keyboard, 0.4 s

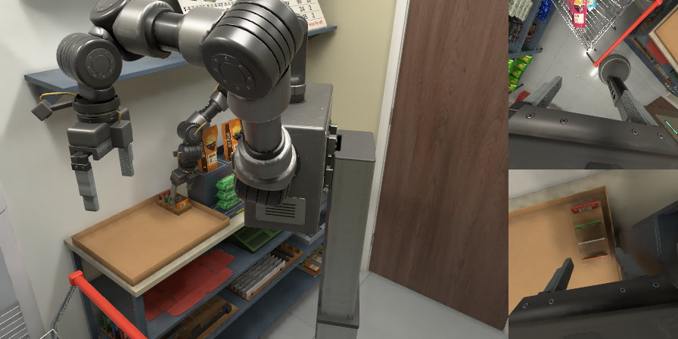R -299 872 1540, -26 94 22, 63 0 78, 77. L -241 348 634, 0 100 0, 21 0 98, 110. Base. Camera 1822, 0 45 89, 100 0 0

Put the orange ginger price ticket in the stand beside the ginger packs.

R> f34
